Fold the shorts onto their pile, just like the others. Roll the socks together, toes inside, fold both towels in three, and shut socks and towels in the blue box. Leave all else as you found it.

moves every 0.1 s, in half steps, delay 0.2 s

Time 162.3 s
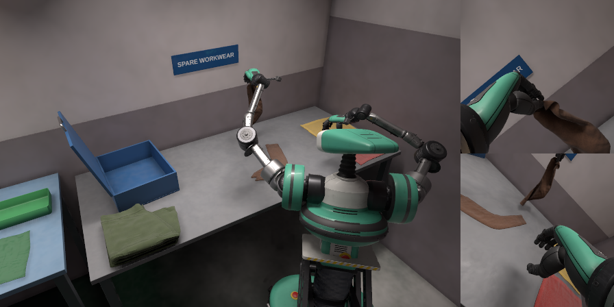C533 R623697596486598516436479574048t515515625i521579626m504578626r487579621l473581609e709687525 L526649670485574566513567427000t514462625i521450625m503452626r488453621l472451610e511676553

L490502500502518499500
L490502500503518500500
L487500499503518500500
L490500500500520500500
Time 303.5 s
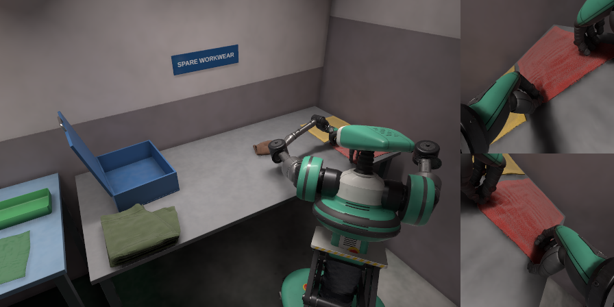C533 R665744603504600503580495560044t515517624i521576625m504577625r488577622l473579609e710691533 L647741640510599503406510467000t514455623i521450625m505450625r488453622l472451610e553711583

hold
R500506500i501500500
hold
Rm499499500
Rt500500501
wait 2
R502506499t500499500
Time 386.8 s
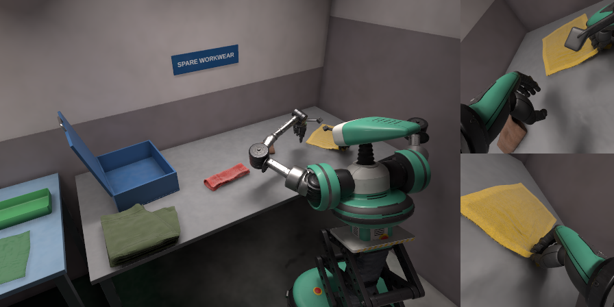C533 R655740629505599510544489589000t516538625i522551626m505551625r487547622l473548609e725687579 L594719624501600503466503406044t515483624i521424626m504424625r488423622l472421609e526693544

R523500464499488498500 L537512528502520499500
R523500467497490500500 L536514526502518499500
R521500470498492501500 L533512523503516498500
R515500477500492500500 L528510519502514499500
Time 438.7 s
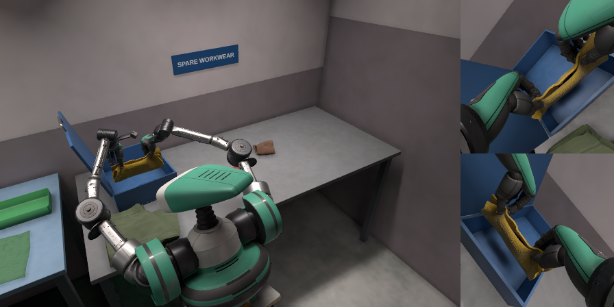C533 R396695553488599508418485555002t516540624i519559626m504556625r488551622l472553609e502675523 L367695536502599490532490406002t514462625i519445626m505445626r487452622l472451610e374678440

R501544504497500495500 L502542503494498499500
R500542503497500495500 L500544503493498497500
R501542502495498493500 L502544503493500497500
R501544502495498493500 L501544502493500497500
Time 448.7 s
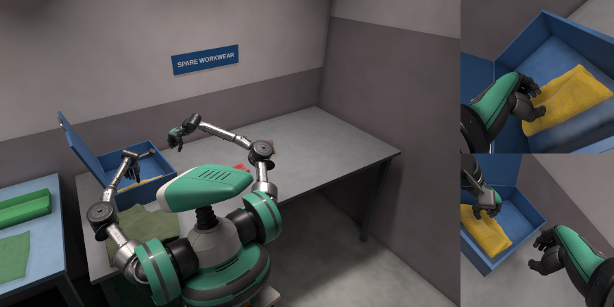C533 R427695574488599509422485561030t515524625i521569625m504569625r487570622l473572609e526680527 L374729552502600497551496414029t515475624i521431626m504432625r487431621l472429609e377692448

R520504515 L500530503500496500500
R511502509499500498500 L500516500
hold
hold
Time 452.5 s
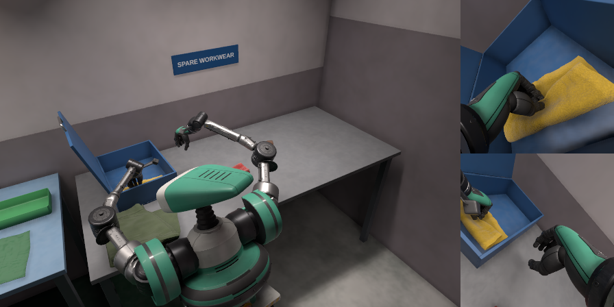C533 R431696577489599508423486562030t515524625i521569625m504569625r487570622l473572609e528681527 L373740553501600499553498416001t515465626i521448626m503450626r487446621l472451610e376696448

Lt504462482i497522490m501511494
Lr500502500
Lt505463482
hold
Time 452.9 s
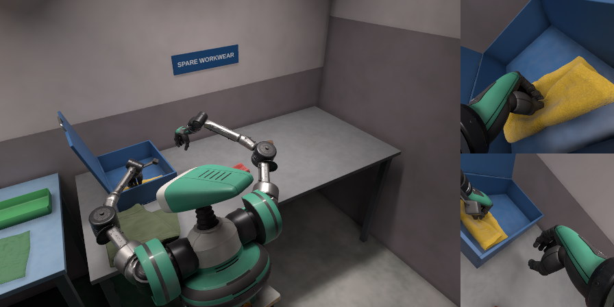C533 R431696577489599508423486562030t515524625i521569625m504569625r487570622l473572609e528681527 L373740553501600499553498416000t514463625i521449626m502451626r488452621l472451610e376696448

Lt505463482
hold
Lm503510495
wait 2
L500498500
L500494500
L500490500503502500500
L498488501
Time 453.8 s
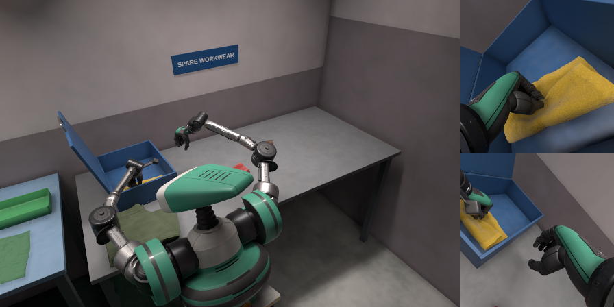C533 R431696577489599508423486562030t515524625i521569625m504569625r487570622l473572609e528681527 L373739553501600499553498415000t514463625i522450626m502452626r488453622l472451610e376696448

L498488501
L498488501501500502500
L496492505502500503500
L496494508504500502500
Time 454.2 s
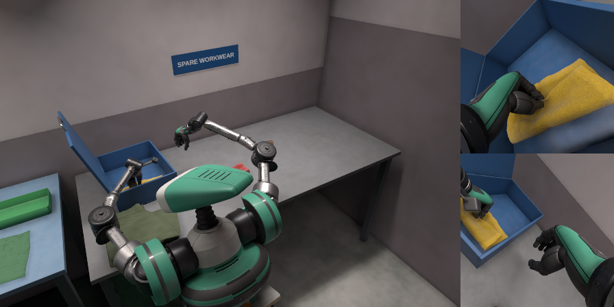C533 R431696577489599508423486562030t515524625i521569625m504569625r487570622l473572609e528681527 L373737554500600500553500415000t515463625i522450626m502452626r488453622l472451610e376695448

L495496511504500502500
L494496512504500502500
L494496512504500502500
L494498512504500502500
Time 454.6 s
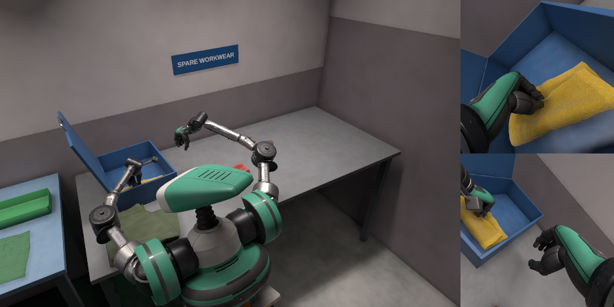C533 R431696577489599508423486562030t515524625i521569625m504569625r487570622l473572609e528681527 L372737556498600503553503415000t515463625i522450626m502452626r488453622l472451610e377695449

L494498512
L494500512502500503500
L495500511
L496502508504500502500
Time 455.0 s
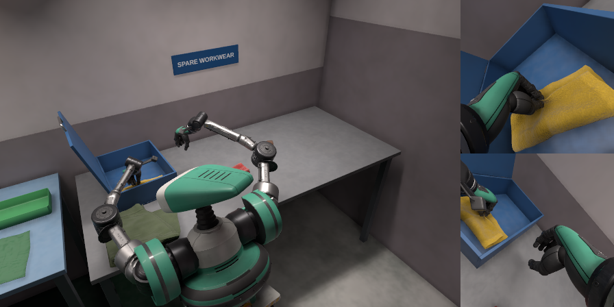C533 R431696577489599508423486562030t515524625i521569625m504569625r487570622l473572609e528681527 L370736559497600505552506415000t515463625i522450626m502452626r488453622l472451610e379695450

L495502506
L496502505
hold
hold
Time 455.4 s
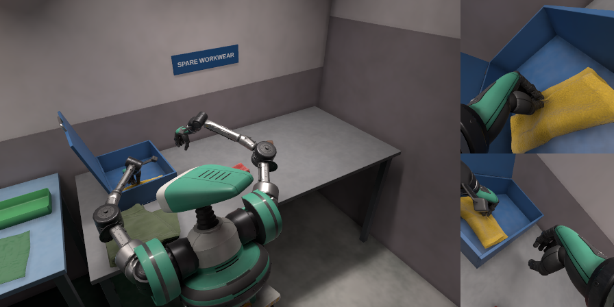C533 R431696577489599508423486562030t515524625i521569625m504569625r487570622l473572609e528681527 L369737560496600506552507415000t515463625i522450626m502452626r488453622l472451610e379696451

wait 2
L498498501
L498498504501498502500
L496498505
L496500505
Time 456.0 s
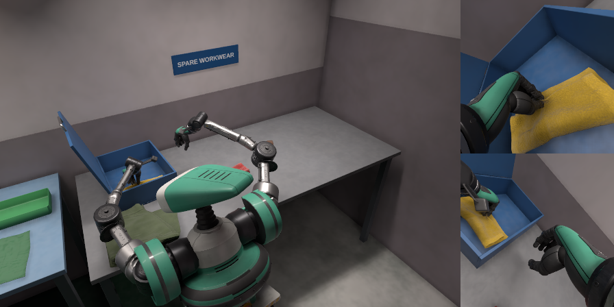C533 R431696577489599508423486562030t515524625i521569625m504569625r487570622l473572609e528681527 L369737560496600506552507415000t515463625i522450626m502452626r488453622l472451610e380696451

L495500506503500500500
L496500508504500502500
L496500508
L497502507
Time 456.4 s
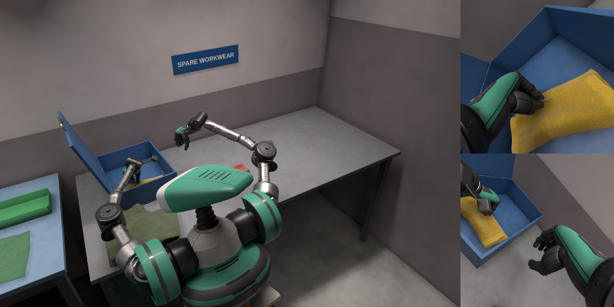C533 R431696577489599508423486562030t515524625i521569625m504569625r487570622l473572609e528681527 L368737562495600508553509416000t515463625i522450626m502452626r488453622l472451610e381696452

L498504504501500502500
L498504504
hold
hold
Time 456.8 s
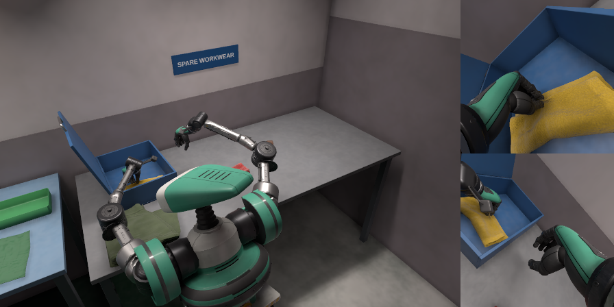C533 R431696577489599508423486562030t515524625i521569625m504569625r487570622l473572609e528681527 L368738563494599508553510416000t515463625i522450626m502452626r488453622l472451610e382697453

hold
L500498500t505464482
L500498503502500499500t503474489i498512495m502503497r500496500l499495500
L500496503t501496496i499494499m502490499r499486501l498488501
L498496504t500512499i499484500m501484500r499482501l500481500
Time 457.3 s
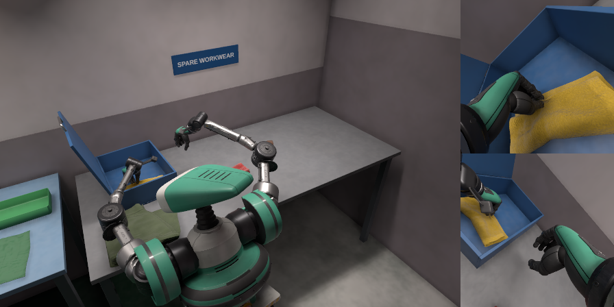C533 R431696577489599508423486562030t515524625i521569625m504569625r487570622l473572609e528681527 L368738564495599509553510416000t515462625i522449626m502451626r488452621l472450610e382697453

Lt501515500i499483500m501481501r500482500
L498496504t501515501i500485499m501486500l501493499
Lt500506500i500494499m501494499l501494499
L498496504t500501500i500499500
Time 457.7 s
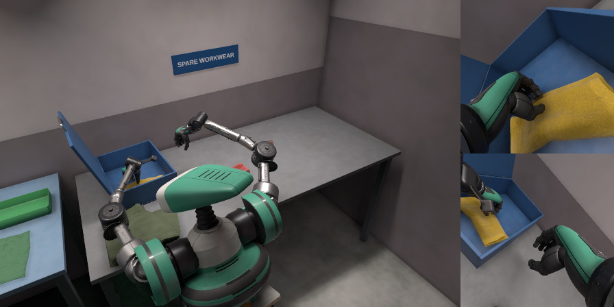C533 R431696577489599508423486562030t515524625i521569625m504569625r487570622l473572609e528681527 L367737565495599509553511416028t515475624i521431626m504431626r487432622l472432610e383697454

L498496504m500501500
L498494504l500499500
L498488501
L500478500
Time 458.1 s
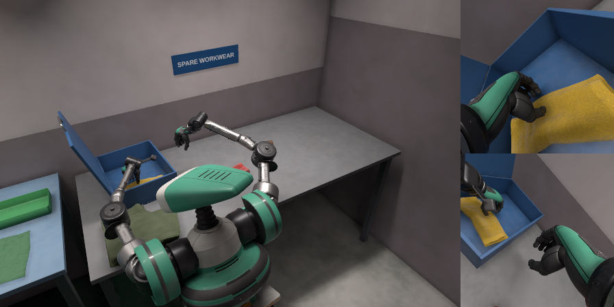C533 R431696577489599508423486562030t515524625i521569625m504569625r487570622l473572609e528681527 L367737565495599509553511416031t515476624i521430626m504431625r487430622l473428609e384697455

L500466500497500500500
L502456499
L505450497497500500500
L505448494499502498500
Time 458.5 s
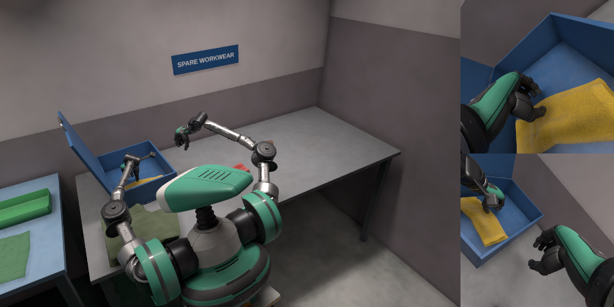C533 R431696577489599508423486562030t515524625i521569625m504569625r487570622l473572609e528681527 L367731566495600508553509416030t515476624i521430626m504431625r487430622l472428609e386694456

L509446489499504498500e499468496
L511446485499504498500
L516446481497502500500
L520448480496502498500
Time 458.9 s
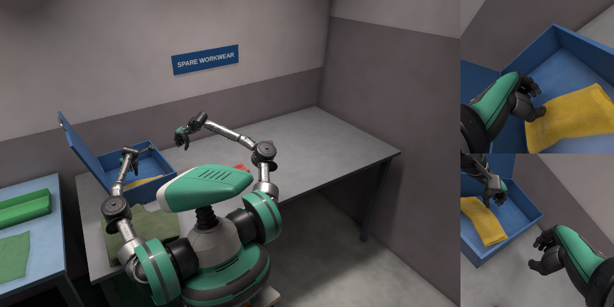C533 R431696577489599508423486562030t515524625i521569625m504569625r487570622l473572609e528681527 L369719563496600507551508414030t515476624i521430626m504431625r487430622l472428609e386689455

L522450479496504498500
L521448478499504498500
L521450478499504498500
L519450479499504498500
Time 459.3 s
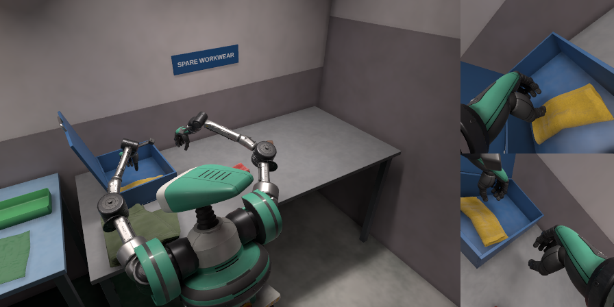C533 R431696577489599508423486562030t515524625i521569625m504569625r487570622l473572609e528681527 L373710559497600505549506413030t515476624i521430626m504431625r487430622l472428609e384684453

L522454479497506500500
L524454478
L524458478499504498500
L521462478499504498500
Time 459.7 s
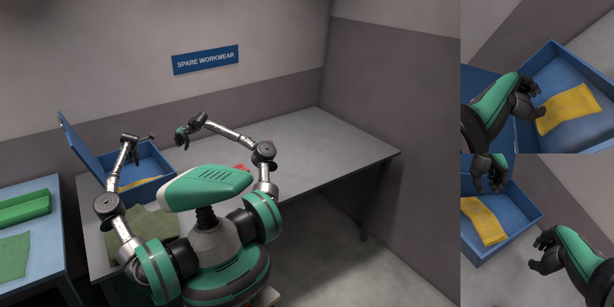C533 R431696577489599508423486562030t515524625i521569625m504569625r487570622l473572609e528681527 L378699555498600504547505412030t515476624i521430626m504431625r487430622l472428609e384680450

L517470483e497480490
L513478488
L507488493499502498500
hold
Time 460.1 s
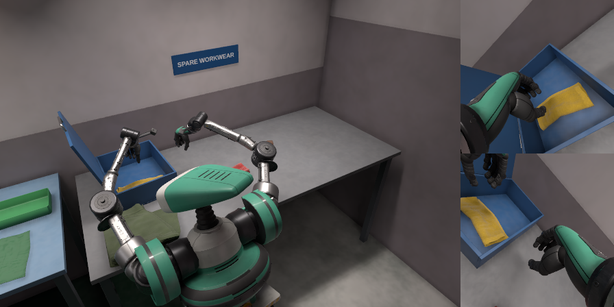C533 R431696577489599508423486562030t515524625i521569625m504569625r487570622l473572609e528681528 L381694552498600504545504411030t515476624i521430626m504431625r487430622l472428609e383677448

hold
hold
hold
B500498500
B499492500
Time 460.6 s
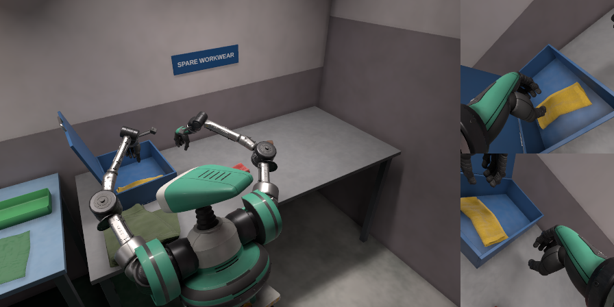C533 R431696577489599508423486562030t515524625i521569625m504569625r487570622l473572609e528681527 L381694551499600504544504410030t515476624i521430626m504431625r487430622l472428609e383676448

B498482500
B497472500
L508498501500500503500 B496463500
L507498503 B495456500
